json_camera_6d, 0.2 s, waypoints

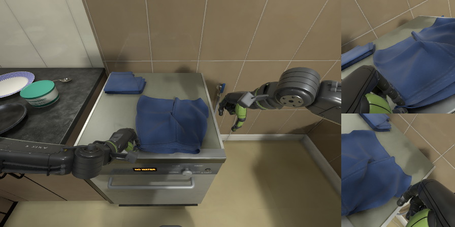R 191 21 511, -8 72 69, -35 -67 66, 37, tips 15 11 124, 15 83 125, 6 43 74, -10 40 66, -22 39 60. L -127 125 582, 26 50 82, -8 86 -50, 0, tips 14 -37 124, 17 -51 125, 6 -44 66, -10 -42 58, -22 -42 53. Base. Head 0 46. Camera 530, 0 -69 -72
{"right": {"position": [0.191, 0.021, 0.511], "rotation": [-0.933, 0.188, -0.306, -0.350, -0.666, 0.658], "gripper": 0.037, "thumb": [0.015, 0.011, 0.124], "index": [0.015, 0.083, 0.125], "middle": [0.006, 0.043, 0.074], "ring": [-0.010, 0.040, 0.066], "little": [-0.022, 0.039, 0.060]}, "left": {"position": [-0.127, 0.125, 0.582], "rotation": [0.962, -0.070, -0.265, -0.076, 0.860, -0.504], "gripper": 0.000, "thumb": [0.014, -0.037, 0.124], "index": [0.017, -0.051, 0.125], "middle": [0.006, -0.044, 0.066], "ring": [-0.010, -0.042, 0.058], "little": [-0.022, -0.042, 0.053]}, "base": [0.000, 0.000, 0.000], "head": [0.000, 0.801]}

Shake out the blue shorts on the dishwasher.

{"right": {"position": [0.191, 0.021, 0.511], "rotation": [-0.933, 0.188, -0.306, -0.350, -0.666, 0.658], "gripper": 0.038, "thumb": [0.015, 0.011, 0.124], "index": [0.015, 0.083, 0.125], "middle": [0.006, 0.043, 0.074], "ring": [-0.010, 0.040, 0.067], "little": [-0.022, 0.039, 0.060]}, "left": {"position": [-0.128, 0.125, 0.582], "rotation": [0.962, -0.071, -0.265, -0.076, 0.860, -0.504], "gripper": 0.024, "thumb": [0.015, -0.019, 0.124], "index": [0.015, -0.076, 0.125], "middle": [0.006, -0.044, 0.071], "ring": [-0.010, -0.041, 0.062], "little": [-0.021, -0.040, 0.059]}, "base": [0.000, 0.000, 0.000], "head": [0.000, 0.802]}
